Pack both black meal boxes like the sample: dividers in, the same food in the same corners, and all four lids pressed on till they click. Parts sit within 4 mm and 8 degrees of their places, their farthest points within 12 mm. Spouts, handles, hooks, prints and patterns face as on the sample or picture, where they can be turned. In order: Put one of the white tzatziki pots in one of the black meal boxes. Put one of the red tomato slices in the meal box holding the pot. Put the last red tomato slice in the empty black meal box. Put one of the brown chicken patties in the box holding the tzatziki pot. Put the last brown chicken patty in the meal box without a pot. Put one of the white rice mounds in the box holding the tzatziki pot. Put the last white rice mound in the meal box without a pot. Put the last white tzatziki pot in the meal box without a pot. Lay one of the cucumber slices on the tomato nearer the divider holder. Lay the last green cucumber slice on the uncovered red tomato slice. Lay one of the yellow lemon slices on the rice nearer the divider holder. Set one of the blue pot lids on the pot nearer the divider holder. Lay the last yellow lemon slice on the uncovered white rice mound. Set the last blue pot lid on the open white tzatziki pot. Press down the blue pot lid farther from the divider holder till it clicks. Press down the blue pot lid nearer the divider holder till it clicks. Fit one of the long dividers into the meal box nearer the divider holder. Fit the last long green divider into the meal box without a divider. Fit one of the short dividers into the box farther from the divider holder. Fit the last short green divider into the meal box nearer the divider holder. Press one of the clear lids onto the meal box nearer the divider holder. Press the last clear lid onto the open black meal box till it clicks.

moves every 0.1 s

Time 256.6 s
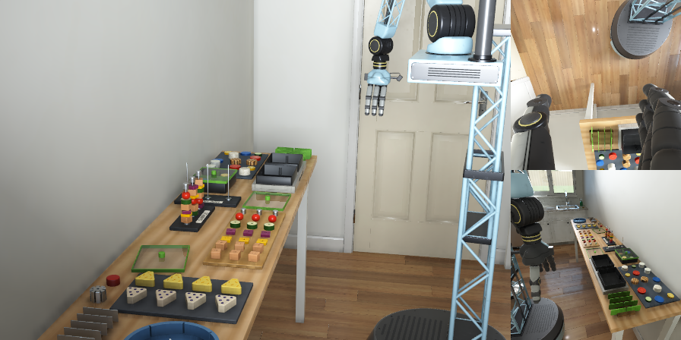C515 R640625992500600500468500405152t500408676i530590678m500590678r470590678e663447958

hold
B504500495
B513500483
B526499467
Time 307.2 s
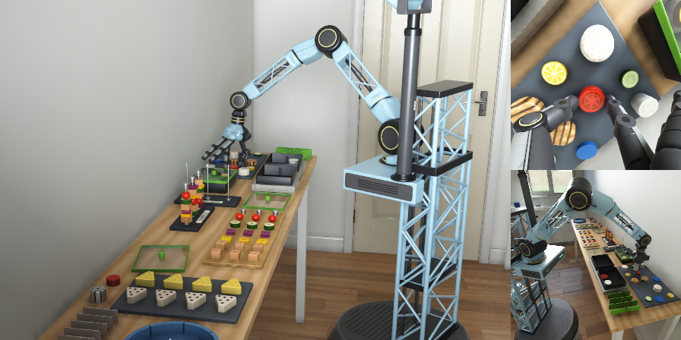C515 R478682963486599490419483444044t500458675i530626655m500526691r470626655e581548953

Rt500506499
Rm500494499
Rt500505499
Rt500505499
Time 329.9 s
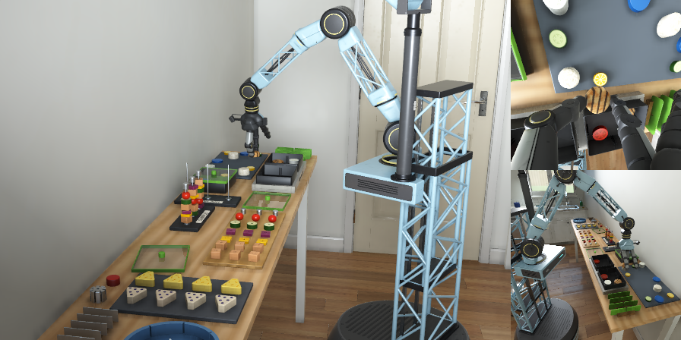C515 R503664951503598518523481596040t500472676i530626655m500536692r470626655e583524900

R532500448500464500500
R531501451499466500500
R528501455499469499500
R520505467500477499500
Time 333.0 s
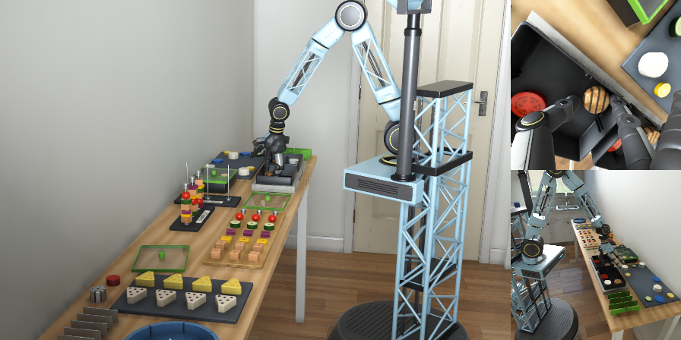C515 R520680924490598519456479587053t500459676i530626655m500536692r470626655e593518894

Rt500495500
hold
hold
R501500499t500497500
R502500498t500496500
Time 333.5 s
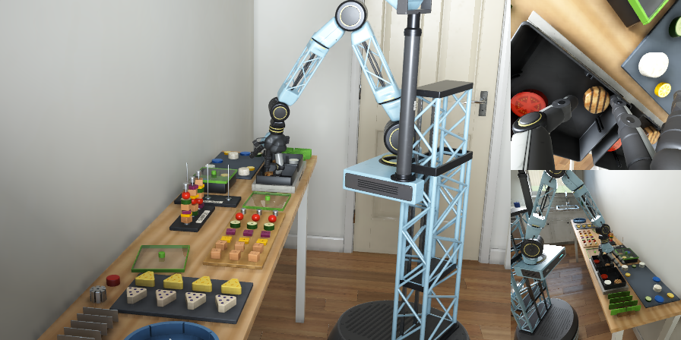C515 R520679924490598519456479587057t500455676i530626655m500536692r470626655e593518894

R501500498t500496500
hold
hold
Rt500500501
R500499500t500502501
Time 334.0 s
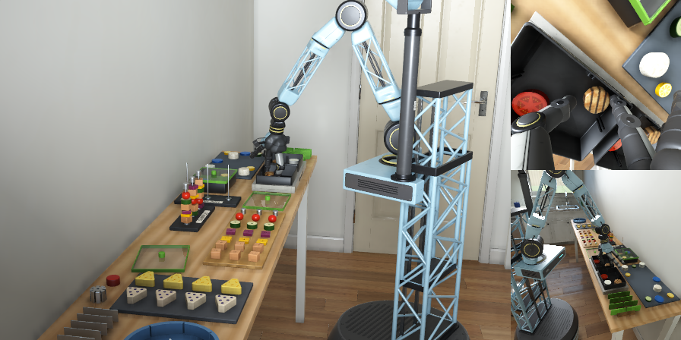C515 R520679923491598519456479587059t500454676i530626655m500536692r470626655e593518894

R500493501t500504501
R500484501
R501474501t500501500
R500470500
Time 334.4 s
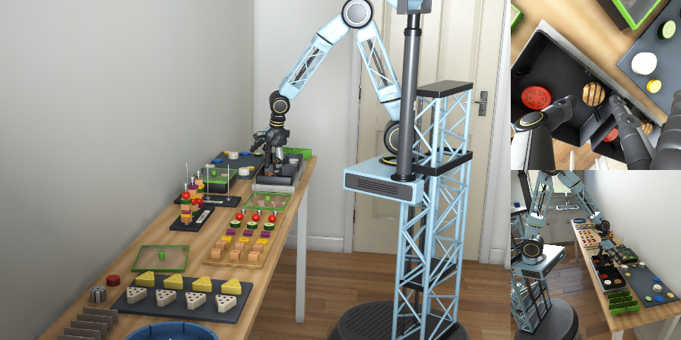C515 R520671924490598519456479587056t500457677i530626655m500536692r470626655e599516893

R500474500t500499499
R500481500
R500491501
R500497501
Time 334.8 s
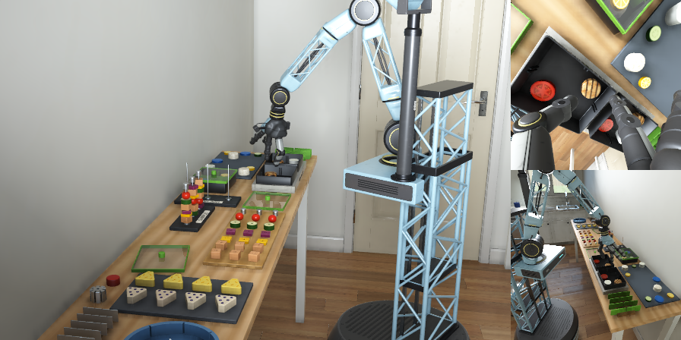C515 R520664924490598519456479587057t500456676i530626655m500536692r470626655e605513892

hold
hold
Rt500512504i500478517m500481498r500478517
Rt500540504i500424535r500424535
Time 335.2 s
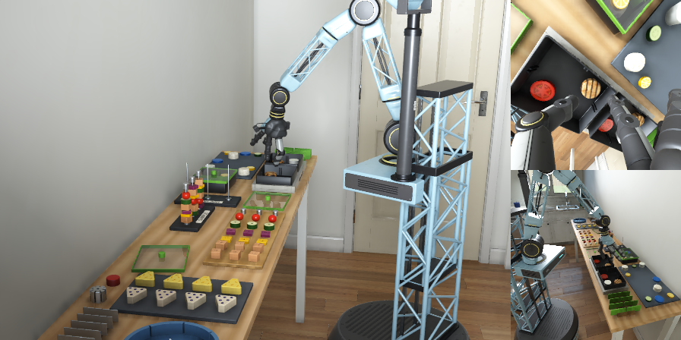C515 R520664924490598519456479587042t500461678i530614666m500527691r470614666e605513892

Rt500565496i500395530m500485498r500395530
Rt500579478m500489498
Rt500559477
Rt500538480m500494499
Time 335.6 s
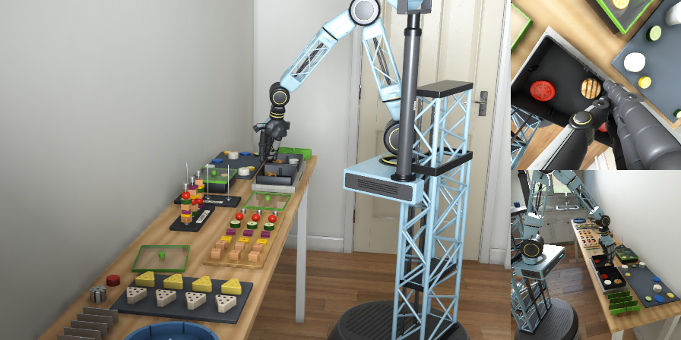C515 R520664924490598519456479587000t500519677i530520690m500534692r470520690e605513892

Rt500531478i500490499m500486499r500490499
Rt500525482i500493499r500493499
Rt500521483m500482499
Rt500501497i500512501m500472498r500512500
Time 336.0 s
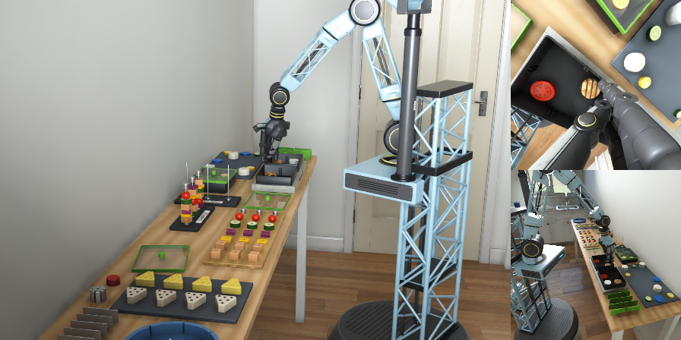C515 R520664924490598519456479587000t500524674i530513689m500540692r470512689e605513892

Rt500482505i500512501r500512501
Rt500480506i500512500r500512500
Rt500479505i500519501m500480497r500523501
Rt500479504i500529501r500529501
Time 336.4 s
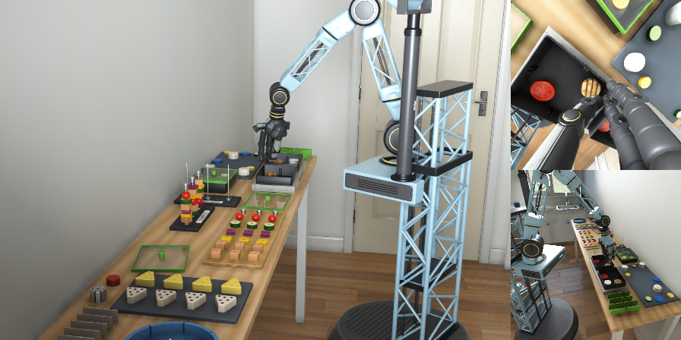C515 R520664924490598519456479587000t500499681i530533691m500518690r470535690e605513892

Rt500479503i500529500r500529500
Rt500480502i500528497m500495499r500529497
Rt500480501i500522496r500525495
Rt500480499i500521495m500499500r500520495
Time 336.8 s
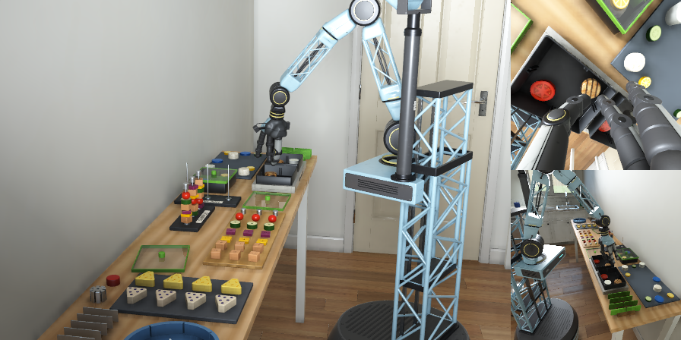C515 R520664924490598519456479587013t500476684i530567688m500512689r470569688e605513892

Rt500480498i500520494r500513496
Rt500480497i500519493r500512496
Rt500482495i500518493r500512495
Rt500480494i500518491r500512495
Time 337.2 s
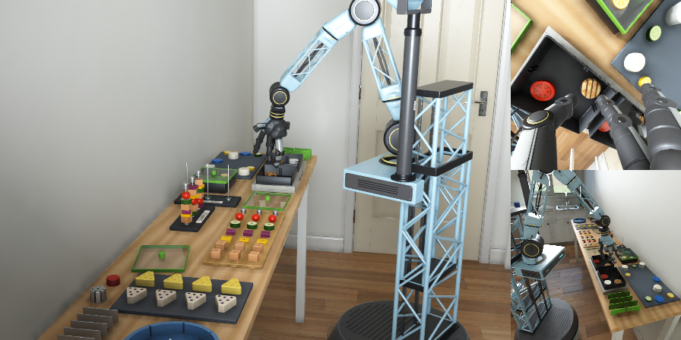C515 R520664924490598519456479587036t500453681i530590680m500512689r470579685e605513892

R499500501500499500500t500482494i500519490r500511495
R492500505499494500500i500518489r500511496
R483500511499488500500t500493498i500519488r500511495
R472499519499481500500i500517488r500511495
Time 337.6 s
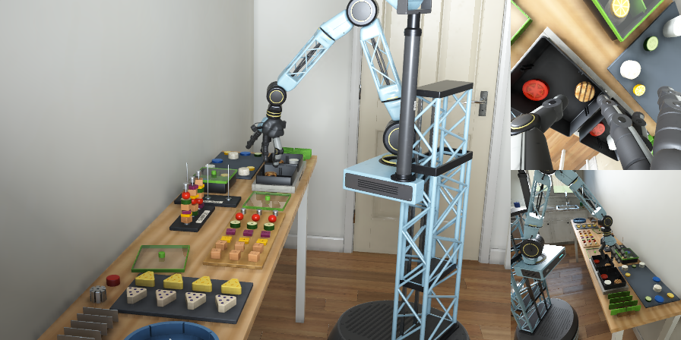C515 R515664927488598516445480581050t500438676i530613666m500512689r470586682e603514895

R464499525499474499500i500516487r500511495
R460500528499471499500r500511495
R458500529499470499500r500512494e479516538
R459503528499471499500r500512493e479519541
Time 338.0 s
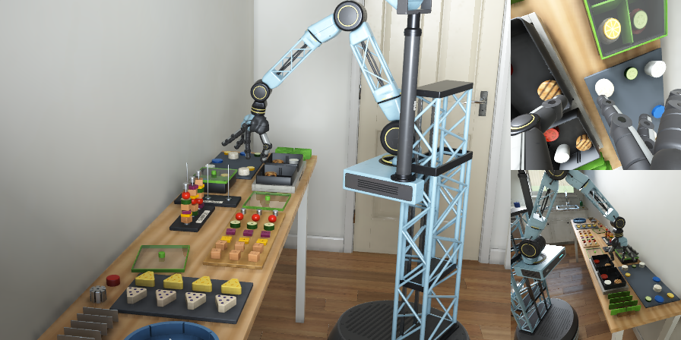C515 R497664939485599509415483550051t500437676i530623659m500512689r470598676e594520908

R461509527499473500500r500512492
R471515519500480500500r500511493
R486518509500490501500
R497514502500497501500r500510493
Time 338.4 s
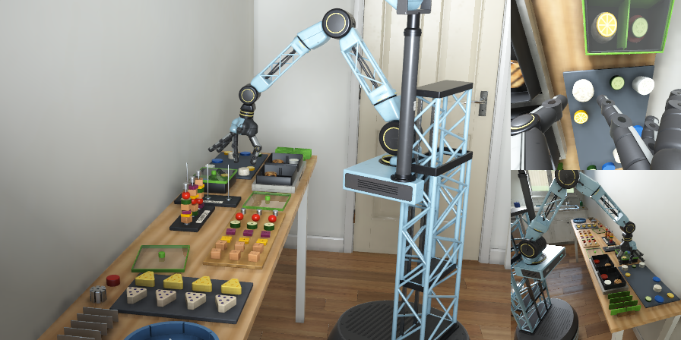C515 R487671945484599504405484528051t500437676i530623658m500512689r470607671e585528921

Rr500510492
Rr500510492
hold
R500500500r500509493
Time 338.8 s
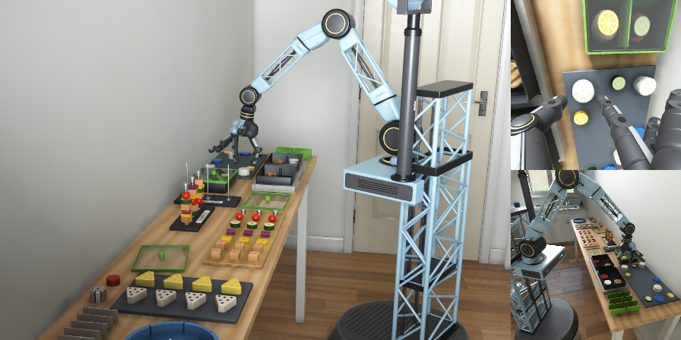C515 R487671945484599504405484528051t500437676i530623658m500512689r470611668e584529921

Rr500509493
Rr500509493
Rr500509492
Rr500510491
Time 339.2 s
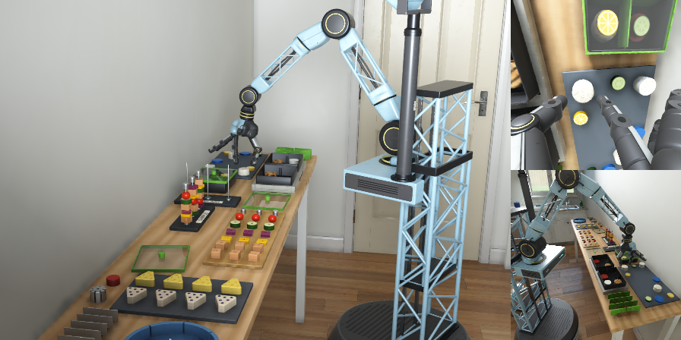C515 R487672945484599504405484528051t500437676i530623658m500512689r470619662e584529921

hold
hold
hold
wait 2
R500510499i500502498r500502498
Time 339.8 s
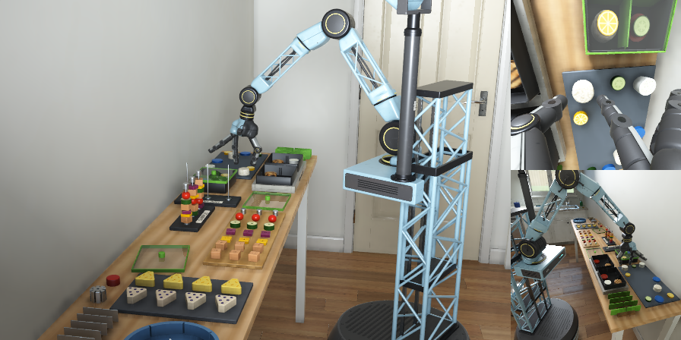C515 R487672945484599504405484528051t500437676i530623658m500512689r470623659e584529921

R499519498501499501500
R499521499
R500516500i500502498r500502498
R500509500r500502498
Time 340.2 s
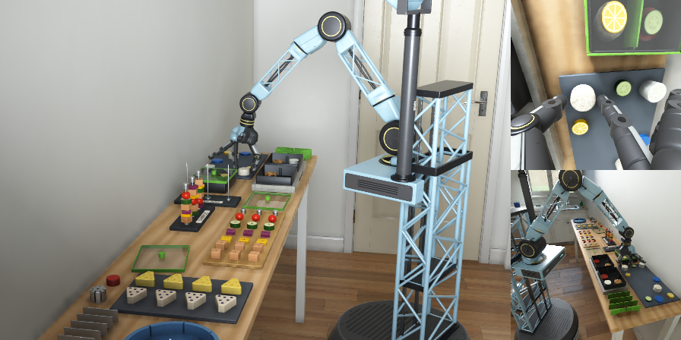C515 R487679945483598505405483527051t500437676i530623659m500512689r470621660e580532922

Ri500502498r500502498
Ri500502498r500502498
Ri500502498r500502498
Rt500508500i500502498r500502498
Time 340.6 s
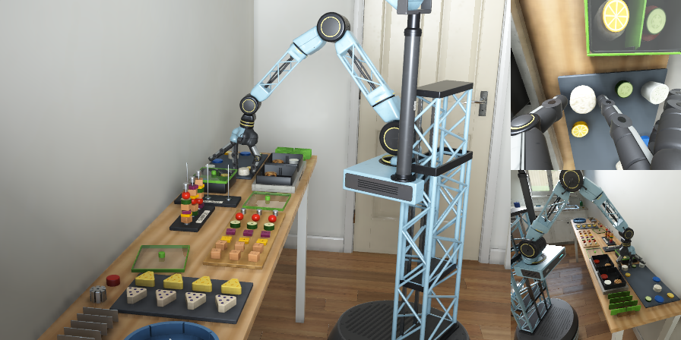C515 R486680945483598505405482527051t500437676i530622660m500512689r470619662e580532922

Ri500502498r500502498
Rt500508500i500502498r500502498
Rt500508500i500502498r500502498
Rt500507500i500502498r500502498
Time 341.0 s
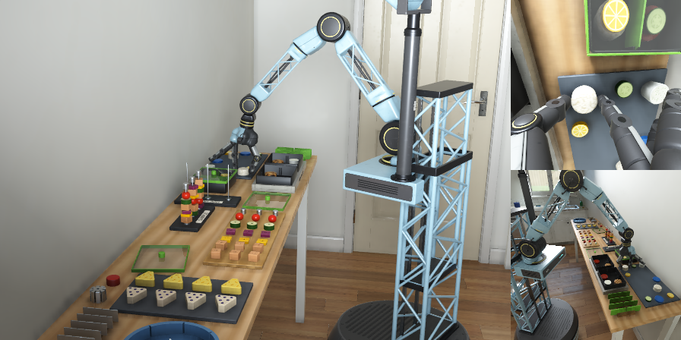C515 R486680945483598505405482527043t500445676i530620661m500512689r470616664e580532922

Rt500509500i500502498r500502498
Rt500509499i500502498r500502499
Rt500509499i500502498
Rt500508499i500502498r500502499
